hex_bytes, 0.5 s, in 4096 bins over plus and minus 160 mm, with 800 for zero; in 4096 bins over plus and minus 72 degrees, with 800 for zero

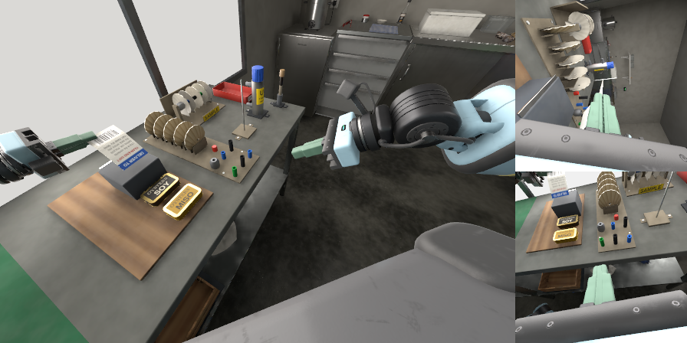R 94 269 295, -73 62 30, 38 0 92, 0. L -418 267 347, 64 10 76, 34 -92 -17, 0. Base. Camera 1225, 0 75 66, 100 0 0

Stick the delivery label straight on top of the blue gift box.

800800800800800800FFF6F0A66C328408A77E9FFF800800800
